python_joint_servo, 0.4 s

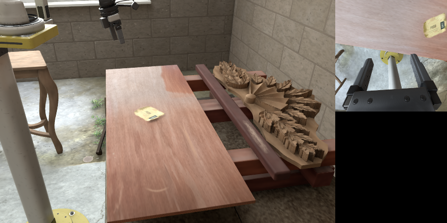R joints -56 27 135 -42 12 -122, 318 262 414, 20 5 -98, 62 -78 8, 68. Camera 683 -803 736, -14 85 -50, 99 16 0
arm.servo_j([-0.977, 0.475, 2.354, -0.739, 0.205, -2.121])
arm.gripper.move(0.068)

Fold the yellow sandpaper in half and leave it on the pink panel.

arm.servo_j([-0.963, 0.494, 2.347, -0.783, 0.210, -2.050])
